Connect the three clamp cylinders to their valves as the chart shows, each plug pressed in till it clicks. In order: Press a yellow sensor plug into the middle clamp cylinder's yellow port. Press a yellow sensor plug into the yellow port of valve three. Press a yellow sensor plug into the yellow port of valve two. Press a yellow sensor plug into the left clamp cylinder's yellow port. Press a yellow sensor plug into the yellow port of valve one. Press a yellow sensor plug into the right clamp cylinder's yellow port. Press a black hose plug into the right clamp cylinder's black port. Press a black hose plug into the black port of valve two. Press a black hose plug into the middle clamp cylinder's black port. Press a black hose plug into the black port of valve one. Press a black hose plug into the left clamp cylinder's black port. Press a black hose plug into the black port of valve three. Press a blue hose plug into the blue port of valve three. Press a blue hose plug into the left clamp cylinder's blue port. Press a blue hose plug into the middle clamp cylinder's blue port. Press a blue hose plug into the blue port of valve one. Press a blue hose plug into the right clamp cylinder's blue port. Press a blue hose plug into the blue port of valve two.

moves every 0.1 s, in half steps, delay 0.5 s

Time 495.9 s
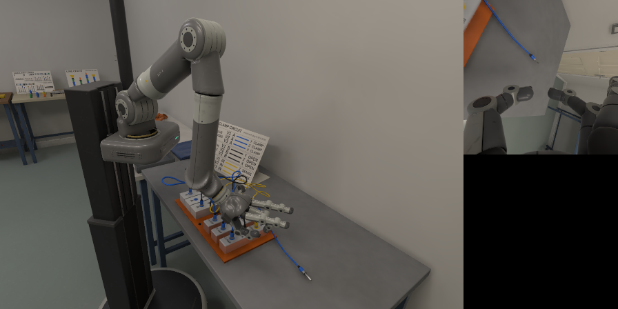C523 R535644426570569479561428468025t500475658i530624657m500523660r470624657e486498451

R554516497493482542500e528520546
R558522495493476542500
R562526492495470541500
R561530490496466541500
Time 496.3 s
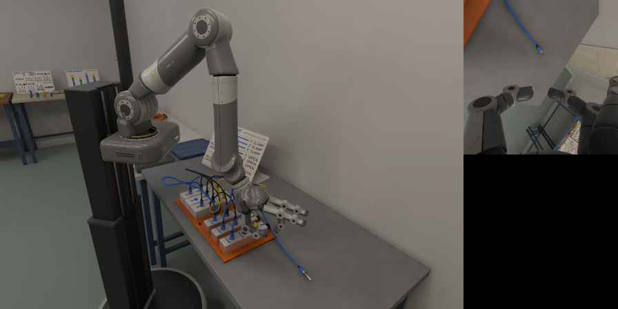C523 R541644426552580470578441477025t500475658i530625657m500523660r470624657e489494466

R561530488500464536500
R559530488503464532500
R555530489510468525500
R551532490513472520500
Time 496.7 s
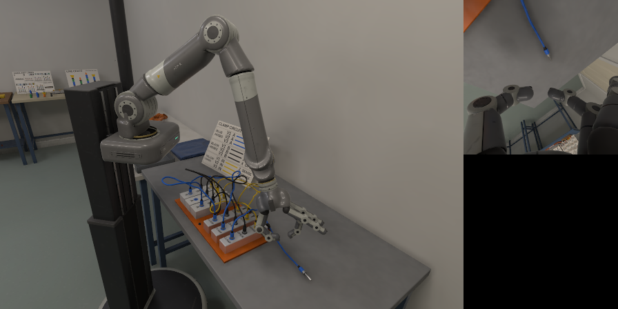C523 R553649425530591472594467494025t500475658i530625657m500523660r470624657e494498475

R541532489517476516500
R531534493518480511500
R519534493517486507500
R512532496515490504500
